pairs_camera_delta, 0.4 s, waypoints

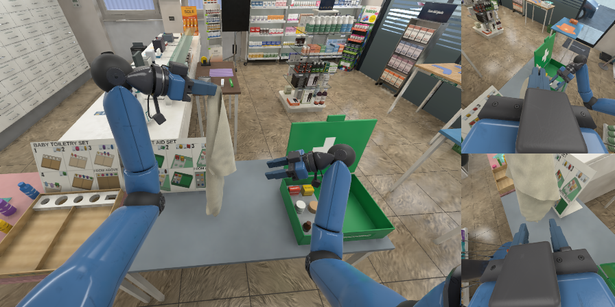R 143 59 665, -84 23 49, 24 -66 71, 45. L -54 -175 502, 80 -8 59, 52 58 -63, 2. Base. Camera 1649, 0 -73 -68

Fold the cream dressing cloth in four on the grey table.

R: position x=-2 y=-3 z=-1 rotation rx=+0.1 ry=-0.1 rz=-0.2 | L: position x=+0 y=-6 z=-6 rotation rx=+0.0 ry=+1.0 rz=+0.7 grip=-1 | base forward=+0 left=+0 turn_left=+0.0
